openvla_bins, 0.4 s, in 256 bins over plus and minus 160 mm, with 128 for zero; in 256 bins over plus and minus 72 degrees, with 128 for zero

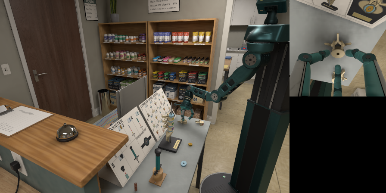R 347 181 1471, 3 93 37, 65 -30 70, 49, tips 0 -33 152, 28 16 152, -29 17 152. Base. Camera 780, -3 -93 -37

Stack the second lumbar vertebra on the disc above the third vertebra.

129 147 135 128 128 128 85 128 128 128 128 128 128 128 128 128 128 128 128
